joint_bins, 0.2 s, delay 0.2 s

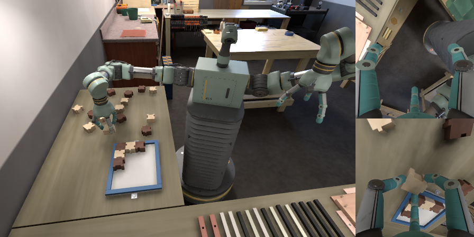R joints 112 78 -96 98 -131 131 46, 403 -501 84, 0 0 -100, -30 95 0, 46, tips 0 -30 146, 28 15 147, -28 16 146. L joints 152 57 -108 109 -104 145 -92, 317 310 291, 0 0 -100, 0 -100 0, 142, tips 0 82 147, 71 -41 147, -71 -41 147. Torso joints 250. Base. Camera 982 -50 703, -75 -14 -64, -21 98 3

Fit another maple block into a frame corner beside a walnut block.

133 124 122 137 138 119 91 56 128 128 128 128 128 128 128 128 128 128 128 128 128 128 128 128 255 128 128 128 128 128 128 128 128 128 128 128 128 128
